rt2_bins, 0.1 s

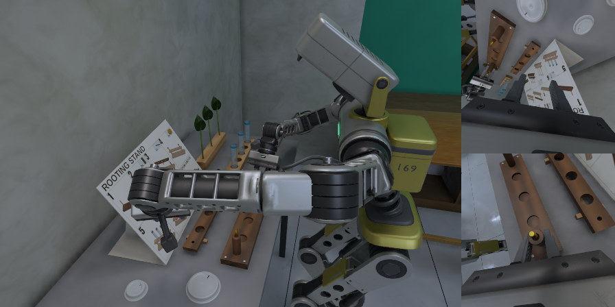R 355 15 62, 12 64 -76, 98 -18 0, 24. L 479 400 244, 22 -53 -82, 92 38 0, 48. Base. Camera 171 854 722, 27 -81 -52, -96 -29 -4

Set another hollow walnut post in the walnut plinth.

0 128 128 128 129 128 128 164 128 128 128 128 128 128 145 128 128 128
